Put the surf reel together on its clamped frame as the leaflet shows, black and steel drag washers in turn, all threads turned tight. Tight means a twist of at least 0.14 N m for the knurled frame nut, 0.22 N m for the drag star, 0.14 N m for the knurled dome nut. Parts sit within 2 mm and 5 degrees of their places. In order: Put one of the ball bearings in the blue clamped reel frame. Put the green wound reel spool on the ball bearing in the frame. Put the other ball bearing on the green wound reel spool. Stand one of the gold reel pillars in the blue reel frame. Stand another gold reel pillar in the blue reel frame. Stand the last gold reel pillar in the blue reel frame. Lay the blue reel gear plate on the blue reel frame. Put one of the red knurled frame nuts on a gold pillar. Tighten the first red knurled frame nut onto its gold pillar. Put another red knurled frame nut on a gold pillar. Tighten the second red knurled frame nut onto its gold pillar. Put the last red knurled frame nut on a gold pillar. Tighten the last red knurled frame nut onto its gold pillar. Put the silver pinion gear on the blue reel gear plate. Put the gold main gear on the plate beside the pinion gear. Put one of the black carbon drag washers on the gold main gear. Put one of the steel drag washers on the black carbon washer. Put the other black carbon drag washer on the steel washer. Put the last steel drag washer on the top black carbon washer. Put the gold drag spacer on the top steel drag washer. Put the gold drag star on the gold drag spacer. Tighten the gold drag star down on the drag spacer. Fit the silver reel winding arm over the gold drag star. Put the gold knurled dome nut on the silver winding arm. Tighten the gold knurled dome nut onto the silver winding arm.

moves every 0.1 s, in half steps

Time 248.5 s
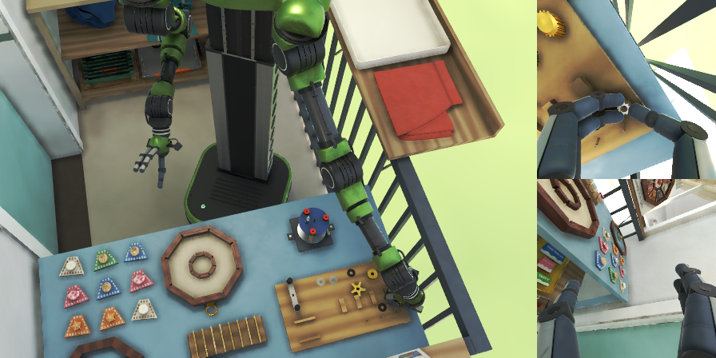C564 R419883439479514403471405492126t500425646i512574647m488574647e434853577 L625919341500600500589501455005t500511629i512489631m488490630e569839422

hold
L499482501
L496464504
L477450522500506500500
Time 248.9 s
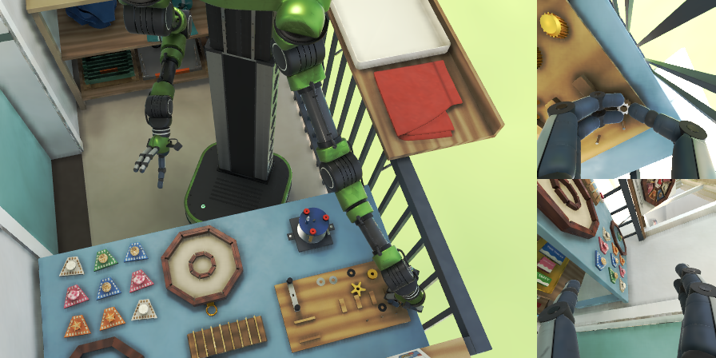C564 R419883439479515403471405492126t500425646i512574647m488574647e434853577 L625917341500600500589500455005t500511629i512489631m488490630e569840423

L452446546500514500500
L426448568501520501500
L410452583501524501500
L400456590503526503500
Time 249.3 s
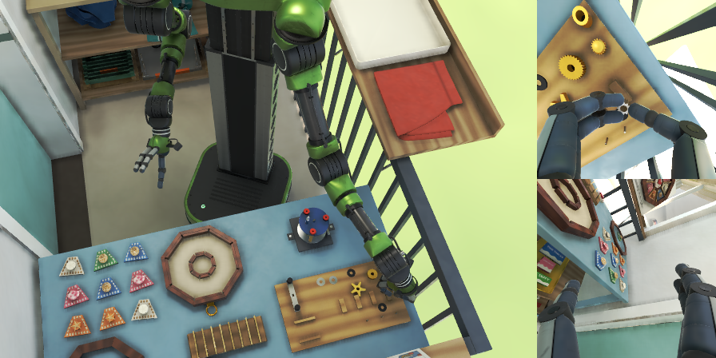C564 R419883439479514403471405492126t500425646i512574647m488574647e434853577 L616908350500600500585500447005t500511629i512489631m488490630e561854435

L398460593503528503500
L396462595503528503500
L398462596503528503500
L396462595504528504500i500504497m500503499
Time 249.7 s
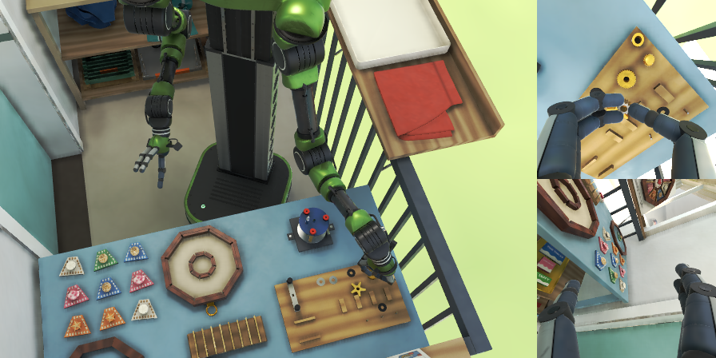C564 R419883439479514403471405492126t500425646i512574647m488574647e434853577 L600902364499600501576501435005t500511629i512489631m488490630e551865451

L396462595504528504500
L398462593504526504500
L398462593503526503500
L398462593503526503500
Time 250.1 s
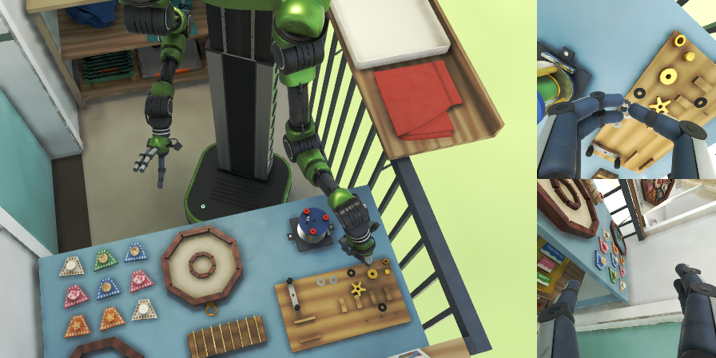C564 R419883439479514403471405492126t500425646i512574647m488574647e434853577 L584896378498600503566503425005t500511629i512489631m488490630e543871465

L398462593504528504500
L398462593504528504500
L398464593504528504500
L400470590503526503500
